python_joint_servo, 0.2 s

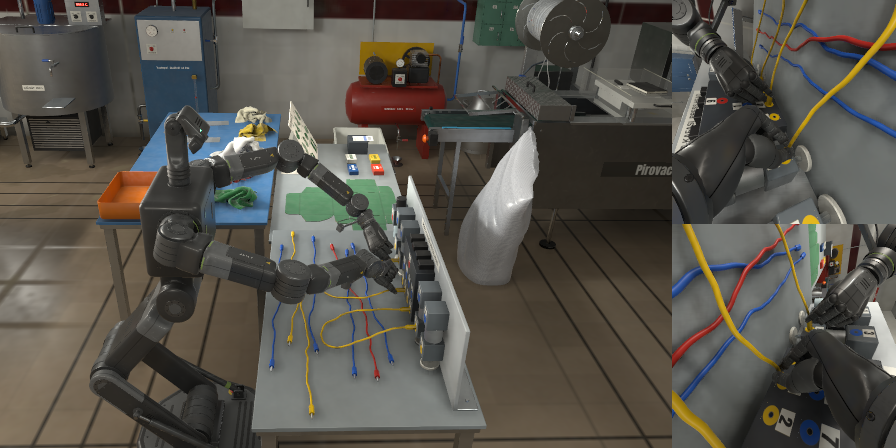R joints 76 13 -90 55 90 -29 -71, 661 17 51, 65 -1 -76, -5 100 -6, 0, tips 18 37 126, 18 53 126, 6 44 68, -10 42 61, -21 40 55. L joints 97 29 -133 62 0 23 42, 662 180 67, 66 0 -76, 6 100 5, 0, tips 16 -39 125, 18 -54 127, 6 -44 69, -10 -41 61, -22 -40 55. Torso joints 306. Base. Camera 358 -1602 1181, 6 88 -48, 100 -5 3
right.servo_j([1.324, 0.219, -1.573, 0.964, 1.571, -0.505, -1.242])
right.gripper.move(0.000)
right.move_thumb(0.018, 0.037, 0.126)
right.move_index(0.018, 0.053, 0.126)
right.move_middle(0.006, 0.044, 0.068)
right.move_ring(-0.010, 0.042, 0.061)
right.move_little(-0.021, 0.040, 0.055)
left.servo_j([1.697, 0.509, -2.324, 1.087, 0.002, 0.410, 0.738])
left.gripper.move(0.000)
left.move_thumb(0.016, -0.039, 0.125)
left.move_index(0.018, -0.054, 0.127)
left.move_middle(0.006, -0.044, 0.069)
left.move_ring(-0.010, -0.041, 0.061)
left.move_little(-0.022, -0.040, 0.055)
torso.move(0.306)
base.move(0.000, 0.000, 0.000)

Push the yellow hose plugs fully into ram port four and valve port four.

right.servo_j([1.316, 0.199, -1.546, 0.902, 1.605, -0.507, -1.315])
right.move_thumb(0.016, 0.051, 0.121)
right.move_index(0.019, 0.041, 0.122)
right.move_ring(-0.010, 0.042, 0.060)
left.servo_j([1.672, 0.480, -2.307, 1.011, 0.006, 0.428, 0.730])
left.move_thumb(0.015, -0.050, 0.122)
left.move_index(0.018, -0.043, 0.123)
left.move_middle(0.006, -0.044, 0.068)
left.move_little(-0.021, -0.040, 0.055)
